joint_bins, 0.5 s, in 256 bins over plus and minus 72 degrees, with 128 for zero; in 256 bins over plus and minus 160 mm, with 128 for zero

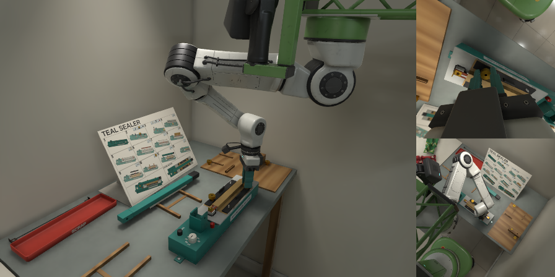R joints -28 97 135 133 -62 -54 29, 546 -73 88, 0 1 -100, -64 77 1, 22. Torso joints 482. Base. Camera 208 762 617, 49 -79 -37, -84 -54 3

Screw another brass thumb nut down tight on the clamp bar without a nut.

129 129 128 128 127 129 229 39 127 128 128 128
